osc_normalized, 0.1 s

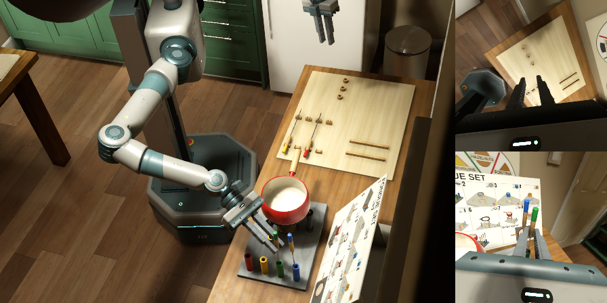R 425 -917 179, 68 -63 -37, -68 -73 0, 16. L 615 -90 270, 15 -13 -98, 75 -63 20, 30. Base. Camera 519 -1809 1588, -14 66 -74, 99 6 -13

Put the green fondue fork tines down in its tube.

[0.000, 0.000, 0.000, 0.000, 0.000, 0.000, 0.25, 0.000, 0.000, 0.000, 0.000, 0.000, 0.000, 0.53, 0.000, 0.000, 0.000]
